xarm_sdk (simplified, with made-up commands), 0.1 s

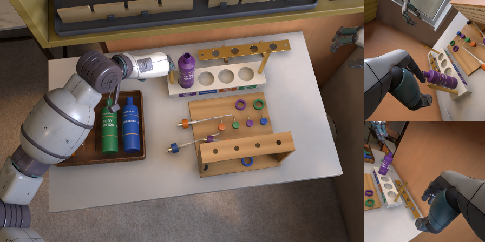R 737 -473 269, 23 21 -95, 70 64 31, 50, tips 21 23 153, 30 93 155, 6 93 154. L 779 89 246, 48 -9 -87, -7 99 -14, 20, tips 22 -30 153, 23 -87 155, 9 -54 92. Base. Camera 263 77 1195, 33 -4 -94, -13 -99 0
right.set_servo_cartesian([737.4, -472.6, 269.3, 161.9, 0.1, 132.1])
right.set_gripper_position(357)
right.move_thumb(21.1, 22.7, 153.2)
right.move_index(29.7, 93.0, 154.9)
right.move_middle(5.9, 93.1, 154.5)
left.set_servo_cartesian([779.3, 89.3, 246.4, -170.7, 27.7, -171.7])
left.set_gripper_position(145)
left.move_thumb(21.5, -29.8, 153.3)
left.move_index(22.6, -86.6, 154.5)
left.move_middle(8.9, -54.5, 92.5)
base.move(0.0, 0.0, 0.0)

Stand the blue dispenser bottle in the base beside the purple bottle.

right.set_servo_cartesian([737.6, -472.1, 269.4, 161.9, 0.1, 132.1])
right.set_gripper_position(358)
right.move_thumb(21.2, 22.5, 153.2)
right.move_middle(5.9, 92.3, 153.9)
left.set_servo_cartesian([770.1, 115.9, 234.4, -168.2, 18.3, -174.2])
left.set_gripper_position(147)
left.move_thumb(21.4, -30.0, 153.3)
left.move_index(22.5, -86.5, 154.5)
left.move_middle(8.9, -54.3, 92.9)
base.move(0.1, 0.0, 0.0)
